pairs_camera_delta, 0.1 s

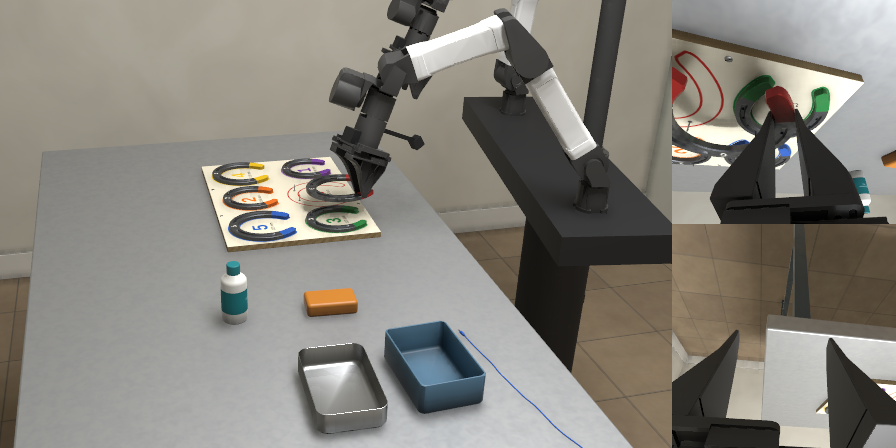R 190 -340 2234, -39 87 31, 28 43 -86, 75. L 53 -67 1759, -36 92 16, 61 36 -70, 18. Camera 778, 2 -90 -44

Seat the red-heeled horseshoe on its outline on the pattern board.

R: position x=+0 y=+0 z=+0 | L: position x=-23 y=-17 z=+35 rotation rx=+0.1 ry=+0.8 rz=+0.4 grip=-10
